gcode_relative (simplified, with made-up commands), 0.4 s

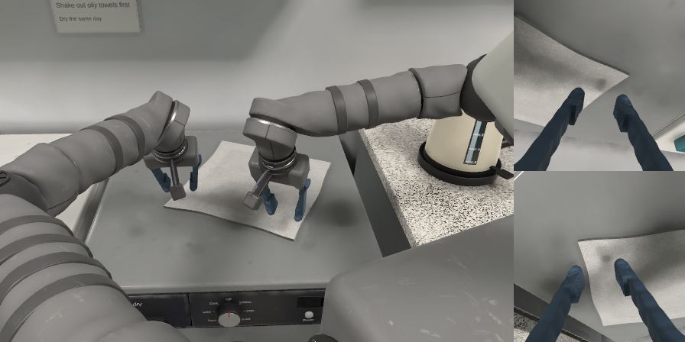R 576 -67 916, 24 -24 -94, 69 72 -1, 41. L 742 107 917, 47 -16 -87, 32 95 0, 40. Camera -50 261 1497, 76 -32 -57, -39 -92 0

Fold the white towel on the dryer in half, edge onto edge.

T1 G91 G1 X1.2 Y0.2 Z-2.1 A-0.1 B-0.3 C-0.1 S40.6
T2 G91 G1 X2.0 Y0.2 Z-2.5
